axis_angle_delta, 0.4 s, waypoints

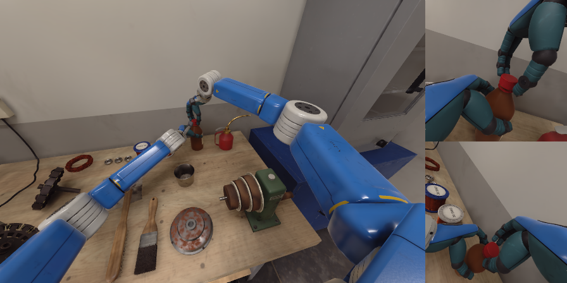R 757 -87 1074, 0 0 -100, 91 42 0, 41, tips 15 19 125, 21 74 126, 4 75 126. L 758 -89 997, 36 -77 -53, -91 -43 0, 58, tips 16 -10 124, 21 -83 125, 4 -85 125. Base. Camera 139 -22 1412, 77 -19 -61, -24 -97 0

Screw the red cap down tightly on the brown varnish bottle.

right position: 0.0 0.0 0.0; rotation: -0.23 0.11 -0.97 1.7; gripper: 1.1; thumb: 0.0 1.5 0.0; index: 0.0 -1.3 0.0; middle: 0.0 -1.2 0.0
left position: 0.0 0.0 0.0; gripper: 4.4; thumb: 0.2 -3.4 -0.7; index: -0.1 2.2 -0.3; middle: 0.0 1.2 -0.2
base: 0.0 0.0 0.0
